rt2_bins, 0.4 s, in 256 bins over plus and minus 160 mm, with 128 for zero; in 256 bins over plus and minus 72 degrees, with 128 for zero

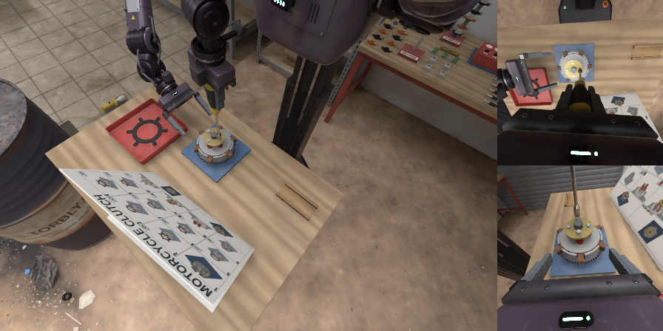R 341 -178 937, 0 84 -54, 100 0 0, 110. L 338 -67 1114, 0 0 -100, 15 99 0, 29. Base. Camera 611 255 1539, -38 -28 -88, -65 76 4

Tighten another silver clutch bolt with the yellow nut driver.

0 128 128 128 128 128 128 1 128 127 128 128 128 217 254 128 128 128
